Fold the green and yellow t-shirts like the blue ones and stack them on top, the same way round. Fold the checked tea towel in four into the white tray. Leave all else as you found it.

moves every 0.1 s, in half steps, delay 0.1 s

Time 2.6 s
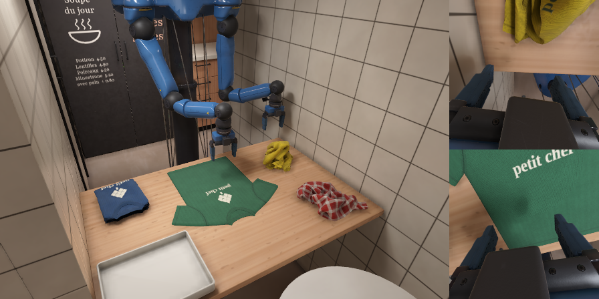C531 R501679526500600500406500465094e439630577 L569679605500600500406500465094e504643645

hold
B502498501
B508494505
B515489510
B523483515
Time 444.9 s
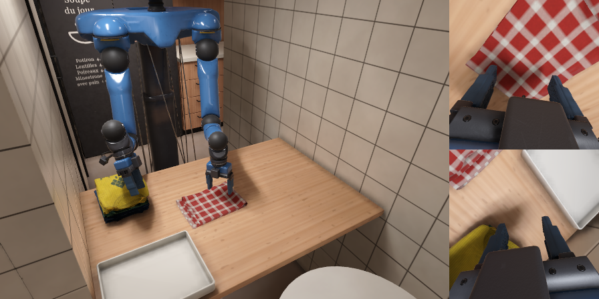C531 R424666448531591471496471404056e391661527 L499693485504600494412506546084e486655564

L528498518500532497500
L528500518501532499500
L527500519501530499500
L524502516501526499500
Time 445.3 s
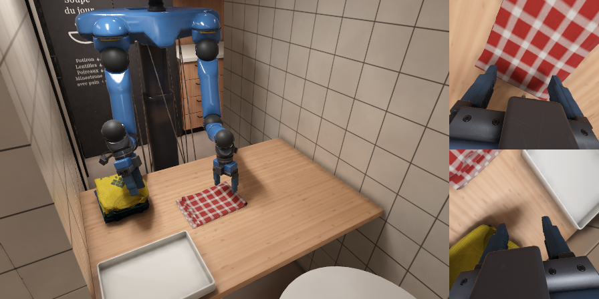C531 R424666448531591471496471404056e391661527 L505693489504600494426507566084e487656568

L522508515503524500500
L521514513504524501500
L518520510507522502500
L517524509507520502500
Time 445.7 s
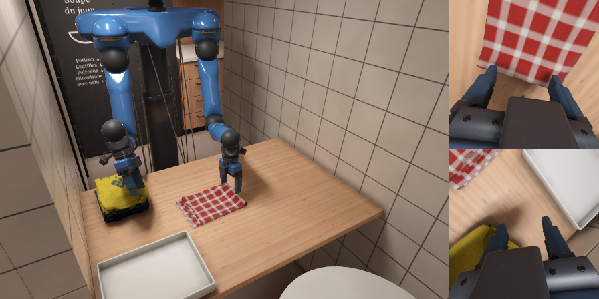C531 R424666448531591471496471404056e391661527 L510696491502600497439504579084e489656568

L513522507504516501500
L510522507504510501500
L504518504503506500500
L500514500
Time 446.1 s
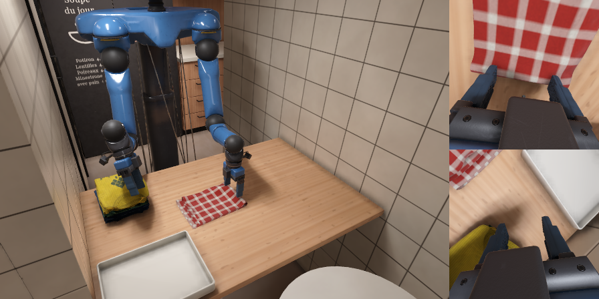C531 R424666448531591471496471404056e391661527 L512701493500600500446501584084e490656568

L496512499500500500500
L494512497
L494510497
L494508497
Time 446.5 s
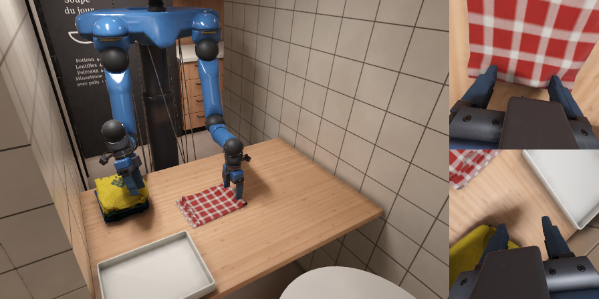C531 R424666448531591471496471404056e391661527 L511703492500600500446500584084e490656568

L494508497
L494510497
L493512498
L493512498
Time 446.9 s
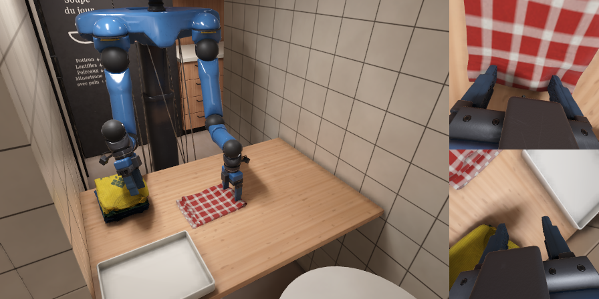C531 R424666448531591471496471404056e391661528 L510705491501600500446501584084e489656568

L494508497
hold
L499502499
hold
hold
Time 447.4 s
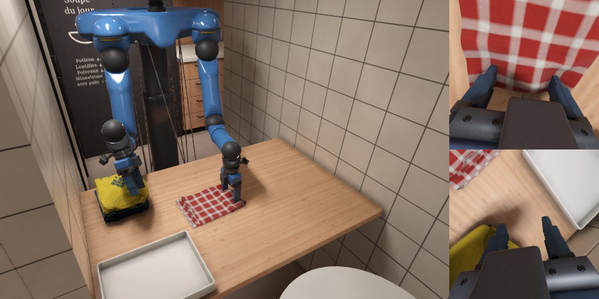C531 R424666449531591471496471404056e391661527 L509706491501600500446500584084e489656568

R510504504500496503524
R522510509501492504500
R538516513501488507500 L500502500
R552522519503484511500 L500504500
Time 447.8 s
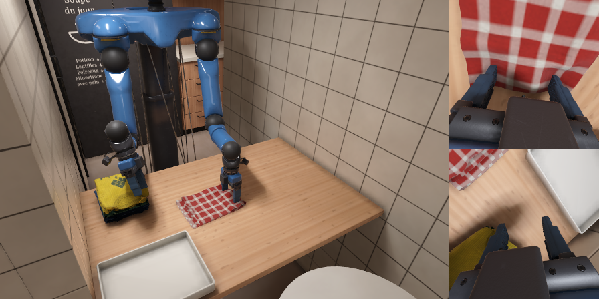C531 R429668450529592473503471404062e393661528 L509706491501600500446500584084e489656568

R565528527504480513500
R574534531505476514500
R580538531505474517500 L500504500
R581540533505474517500
